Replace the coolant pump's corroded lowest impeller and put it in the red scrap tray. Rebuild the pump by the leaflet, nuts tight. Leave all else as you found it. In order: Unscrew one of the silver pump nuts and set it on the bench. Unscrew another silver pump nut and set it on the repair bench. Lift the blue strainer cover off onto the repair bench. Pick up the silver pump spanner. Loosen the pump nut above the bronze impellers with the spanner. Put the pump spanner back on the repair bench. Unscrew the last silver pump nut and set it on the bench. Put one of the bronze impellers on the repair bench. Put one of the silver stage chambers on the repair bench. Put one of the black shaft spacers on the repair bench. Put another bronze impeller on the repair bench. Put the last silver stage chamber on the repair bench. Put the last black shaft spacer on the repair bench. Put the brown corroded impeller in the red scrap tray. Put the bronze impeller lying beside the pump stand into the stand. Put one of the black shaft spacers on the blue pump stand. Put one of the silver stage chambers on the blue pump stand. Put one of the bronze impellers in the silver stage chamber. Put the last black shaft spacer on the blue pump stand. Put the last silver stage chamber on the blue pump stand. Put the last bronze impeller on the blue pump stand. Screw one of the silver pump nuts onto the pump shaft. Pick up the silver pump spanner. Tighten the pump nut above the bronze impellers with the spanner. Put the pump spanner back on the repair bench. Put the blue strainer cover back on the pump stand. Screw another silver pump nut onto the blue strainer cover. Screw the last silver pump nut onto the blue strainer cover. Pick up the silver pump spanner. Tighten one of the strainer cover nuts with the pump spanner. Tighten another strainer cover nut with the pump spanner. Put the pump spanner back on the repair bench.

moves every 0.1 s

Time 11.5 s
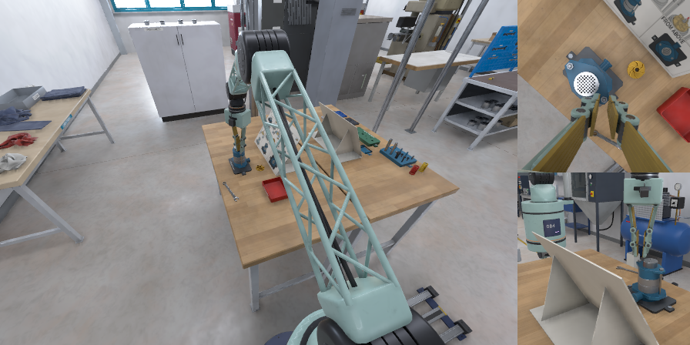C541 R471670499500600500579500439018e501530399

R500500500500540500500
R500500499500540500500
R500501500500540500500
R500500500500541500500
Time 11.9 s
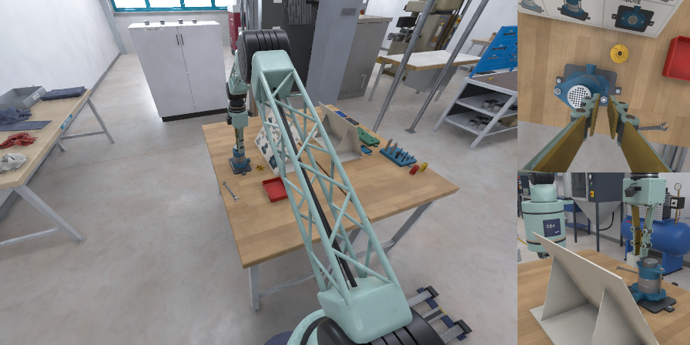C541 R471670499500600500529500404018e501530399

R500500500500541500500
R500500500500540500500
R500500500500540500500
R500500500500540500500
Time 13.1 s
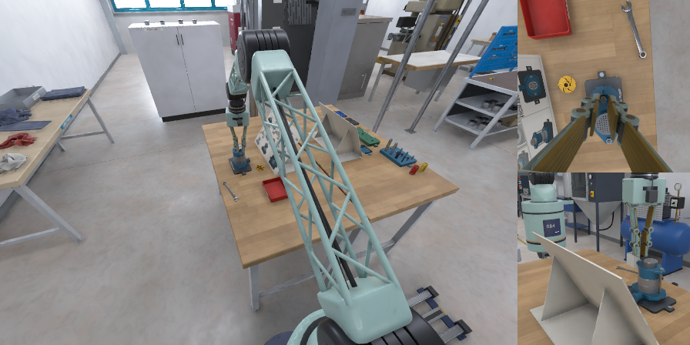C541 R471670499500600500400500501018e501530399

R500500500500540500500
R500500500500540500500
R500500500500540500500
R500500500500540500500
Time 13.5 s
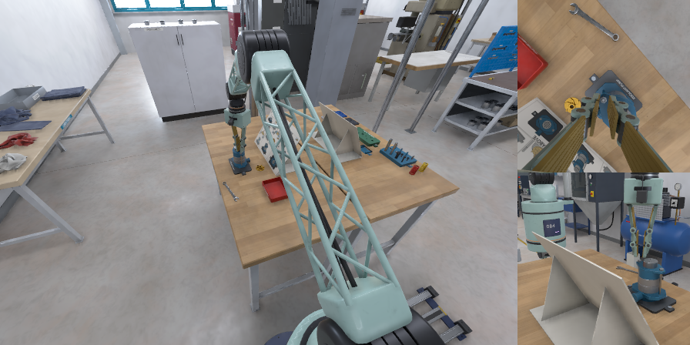C541 R471670499500600500419500559018e501530399

R500500500500540500500
R500500500500540500500
R500501500500540500500
R500500500500540500500
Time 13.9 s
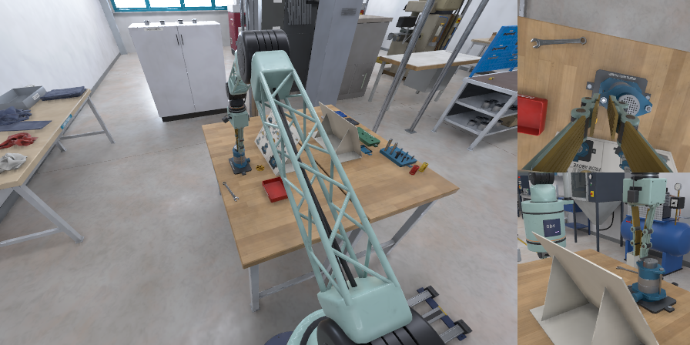C541 R471670499500600500469500595018e501530399

R500500500500540500500
R500500500500540500500
R500500500500540500500
R500500500500538500500
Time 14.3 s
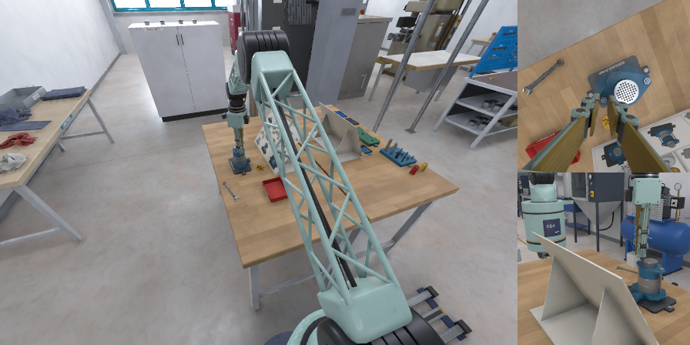C541 R471670499500600500530500595018e501530400

R500500500500534500500
R500502500500525500500
R500505500500515500500
R500510500500507500500
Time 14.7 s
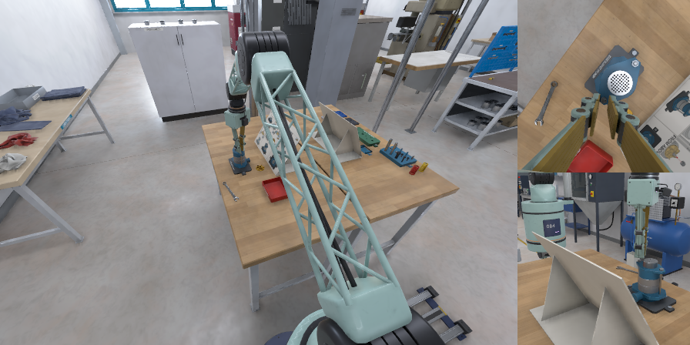C541 R471671499500600499565500576018e501531400

R500515500
R500514500
R500506500501499500491
hold
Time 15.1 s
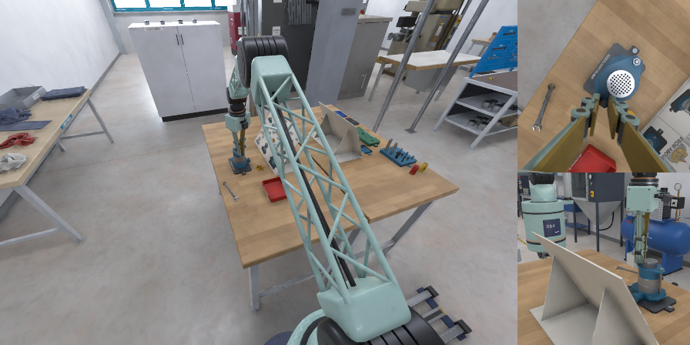C541 R471676499500600500566500575018e501533401

hold
hold
R500500500
hold
R500500500500500500496
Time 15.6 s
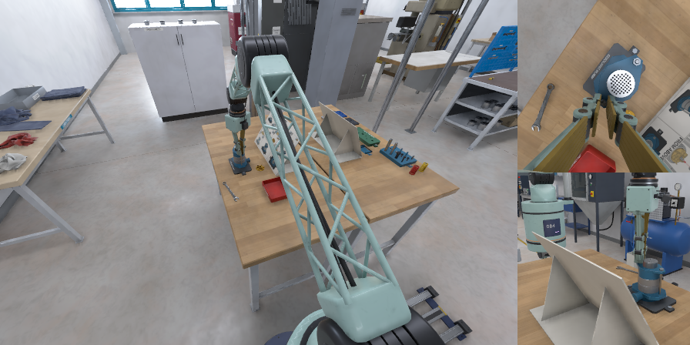C541 R471676499500600500566500576012e501533401

hold
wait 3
R500500500500491500500
R500500500500481500500
R500500500500471500500
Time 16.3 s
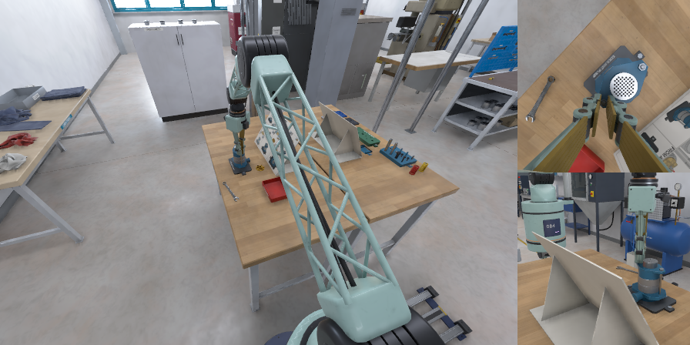C541 R471676499500600500549500587012e501533401

R500500500500464500500
R500500500500461500500
R500500500500461500500
R500500500500462500500
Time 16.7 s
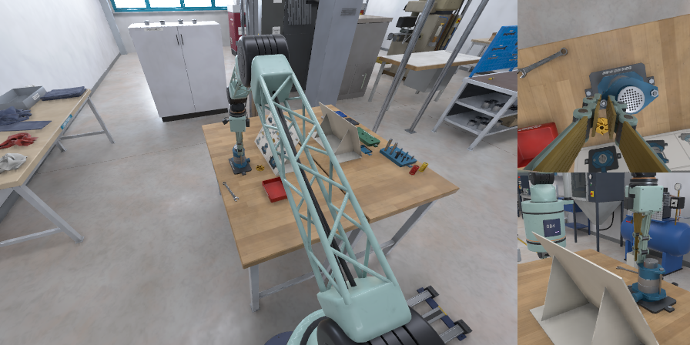C541 R472676499500600500492500600013e501533401

R499500500500461500500
R499500500500460499500
R498500500499460498500
R498501500499460498500
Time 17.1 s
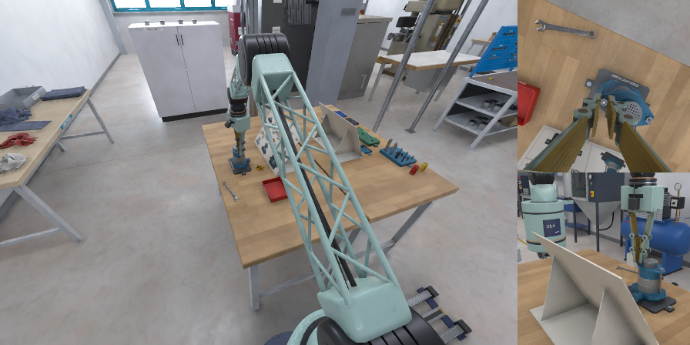C541 R472676499500600501437499578012e501532400

R498501500499460499500
R498501499499460500500
R498501499500461500500
R499501499500461500500
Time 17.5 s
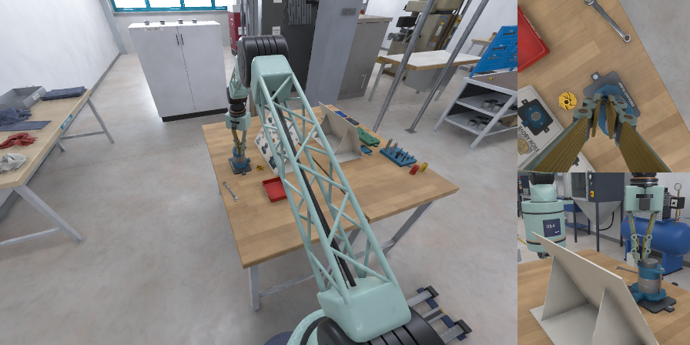C541 R471676500500600501404500528012e501533401

R499501499500461500500
R499501499499461500500
R499501498499462500500
R499501498500462500500
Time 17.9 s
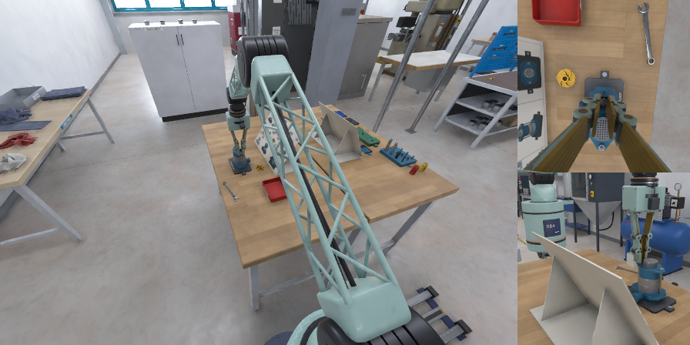C541 R471676499500600500405500469012e501533401

R500501498500461500500
R500501499499461500500
R500501499499461500500
R500501499499461500500
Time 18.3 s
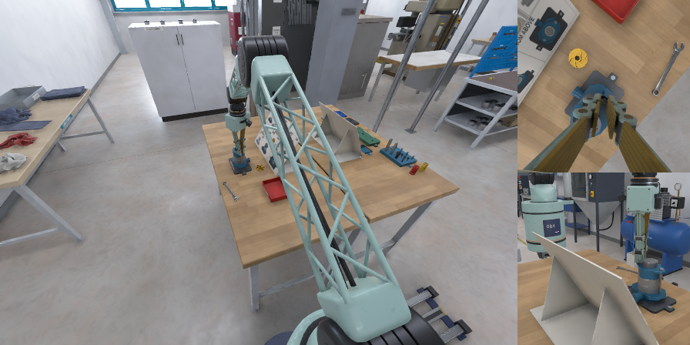C541 R471675499500600500440500420012e501533401

R500501499500461500500
R500501499500461499500
R501501499500461500500
R501501500500462500500
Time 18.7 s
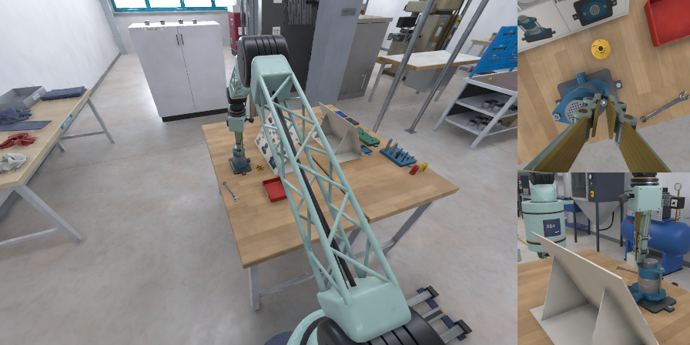C541 R471675499500600500496500400012e501533401

R501501500500462500500
R500501500500461499500
R499501500499460498500
R499501500499460498500
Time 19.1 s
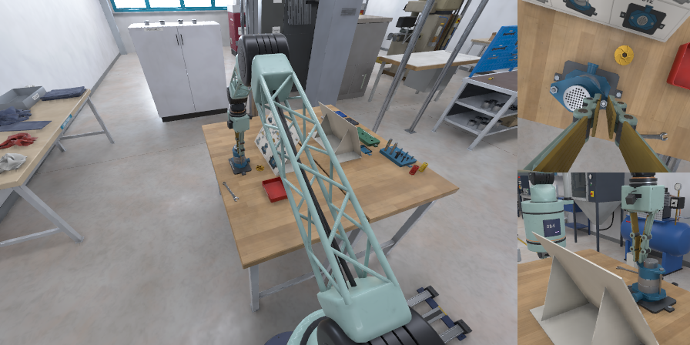C541 R472675499500600500552500415012e501532400

R499501500499460499500
R499501500500460500500
R499501500500460500500
R499501499500464500500
